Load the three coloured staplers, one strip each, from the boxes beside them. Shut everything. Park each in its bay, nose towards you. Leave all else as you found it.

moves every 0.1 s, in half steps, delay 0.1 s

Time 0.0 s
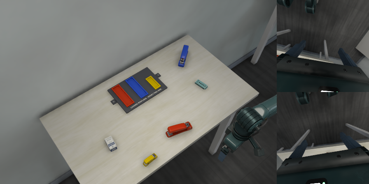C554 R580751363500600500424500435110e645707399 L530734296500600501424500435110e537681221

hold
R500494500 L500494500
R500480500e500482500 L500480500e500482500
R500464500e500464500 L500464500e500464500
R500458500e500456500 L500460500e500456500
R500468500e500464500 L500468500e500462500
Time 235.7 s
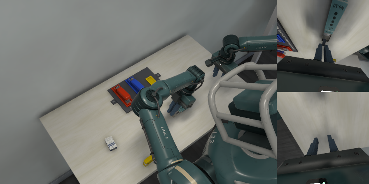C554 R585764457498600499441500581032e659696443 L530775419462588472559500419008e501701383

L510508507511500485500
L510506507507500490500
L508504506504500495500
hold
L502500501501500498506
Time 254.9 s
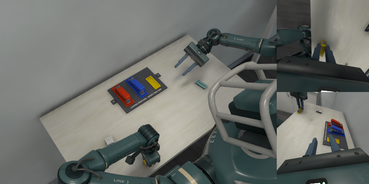C554 R537752459425532442434468568039e640720452 L502776365500600500452500587017e451694317

R468486499432512508500
R474490501445510507500
R484492501468506504500
hold
R498498499499500502500
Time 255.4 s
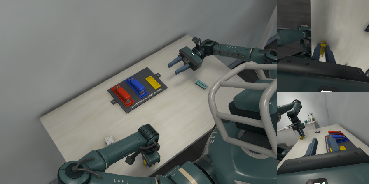C554 R531749460419500441441501581039e635728451 L502776365500600500452500588017e451694317

hold
hold
L500474500
L499444502500502500500
R502500501 L499422509500508500500
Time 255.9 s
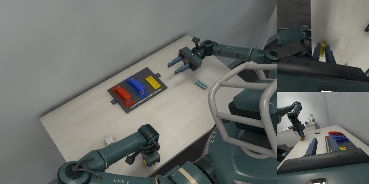C554 R531749459419500441441500581039e635728451 L502772365500600500452500588017e451691315

L501418518500518500500
L502434534500532500500
L505456544500544500500
L504478542500546500500
L503490540500542500500
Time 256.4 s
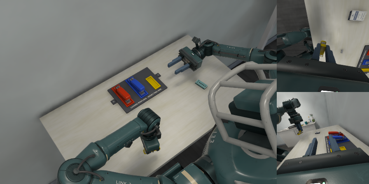C554 R531749460419500441441500581039e635728451 L502756372500600500476500597017e453685318

L503494550500550500500e511490545
Re500492503 L506490564500564500500
L506490566500568500500
L506490559500562500500
L505492548500552500500
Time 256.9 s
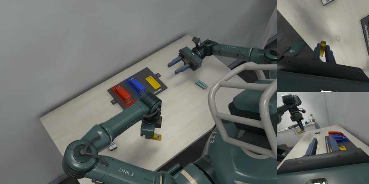C554 R531749460419500441441500581039e635727452 L504754386500600500527500596017e456684331

L504492542500544500500
L503492550500552500500
L507490562501566498500
L507490565501568498500
L506492559500560500500
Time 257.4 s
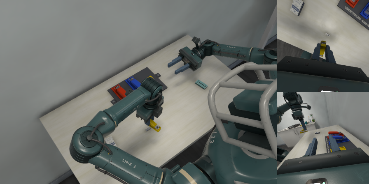C554 R531749460419500441441500581039e635727452 L505751400500600500570500571017e460686343

L505492548500550500500
L505492544500546500500e518500533
L504492552500554500500e523502539
L506490564500566500500e529506546
L506490564500566500500
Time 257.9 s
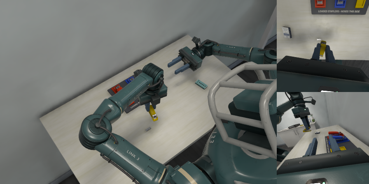C554 R531749459419500441441500581039e635727452 L507749414500600500596500529017e466687353

L507490555500558500500
L506492546500550500500
R495500496 L504492545501548498500
R476500482 L504490555501558498500
R455500467 L505488568500570500500
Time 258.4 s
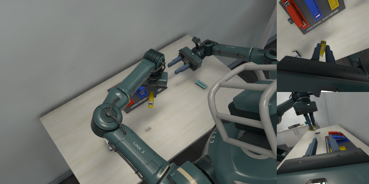C554 R530749459419500441441500581039e634727452 L508747428500600500598500480017e473690363

R448500462 L509488576500576500500
R455500467 L508488573500576500500
R468500476 L508490560500564500500
R481502486 L506492546500550500500
L502494528500532500500
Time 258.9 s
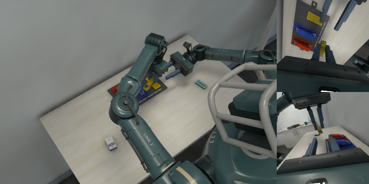C554 R519749451419500441441500581039e629729452 L510744445500600500568499427017e487693375

R498500499 L500496517502518501500
L500498507
hold
L500500500500500500500
hold
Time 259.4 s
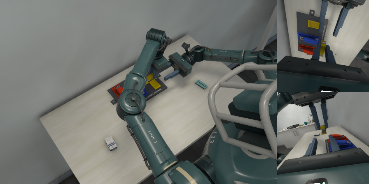C554 R519749451419500441441500581039e629729452 L510743448500600500559500419017e489693376

hold
R481500489
R463500480
R453500473
R458500476e469500502
R472500484
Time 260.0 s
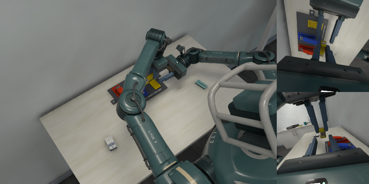C554 R510749446419500441441500581039e623730452 L510743448500600500559500419017e489693376

hold
hold
R502498501500500500495
hold
R500500500500500500495
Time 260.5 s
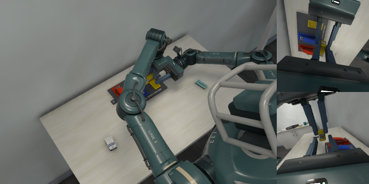C554 R509749445419500441441500581034e622730453 L510743448500600500559500419017e489693376

R500500500500500500495
R500500500500500500495
R500500500500500500495
R500500500500500500495
R500500500500500500495
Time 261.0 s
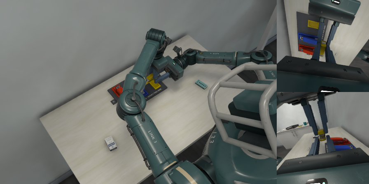C554 R509749445419500441441500581021e622730452 L510743448500600500559500419017e489693376

R500500500500500500495
hold
R500500500500500500495
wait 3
L497490498505500494496
L495480496509500487509
L492476494512500484500
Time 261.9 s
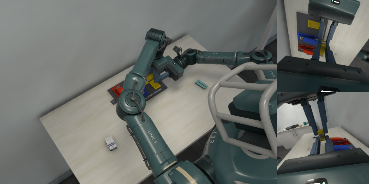C554 R509749445419499441441500581018e622730452 L510742448503600502559500419017e485693374

L490478493509500487500
L489480492509500487509
L487482491509500487500
L485486489509500487500
L485490489509502487500
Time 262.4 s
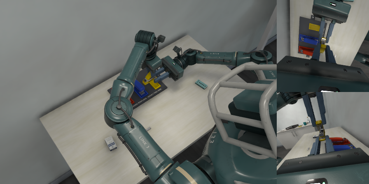C554 R509749445419500441441500581018e622730452 L507737446516598512559500419018e476693367

L484492488509502487500
L483492485508500489500
L485496487508500489500
R502498501 L487498488508500489500
L484500488507500488500
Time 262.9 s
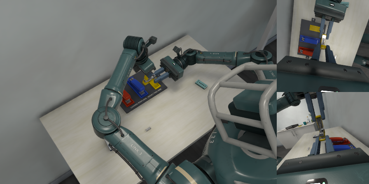C554 R509750445419501441441500581018e622730453 L503735443527594521559501419018e468696359

L484502488507500488500
L484504488508502489500
L487508488508502489500
L487510488508500489500
L487512488508500489500
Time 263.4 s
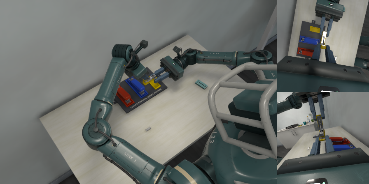C554 R509750445419501441441500581018e622730453 L499735440537589528559501419018e462701352

L487516488508500486500
L488518489508502486500
L490518490509502487500
L493520492509502487500
L495520494509500487500
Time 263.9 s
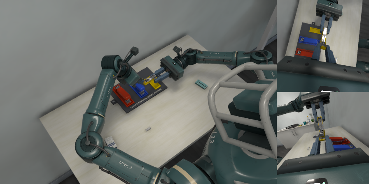C554 R509750445419501441441500581018e622729453 L495738437547581535559501419018e457708344

L496522495508500486500
L498526496508502486500
L500526497511502485500
L502520497e495514486
hold
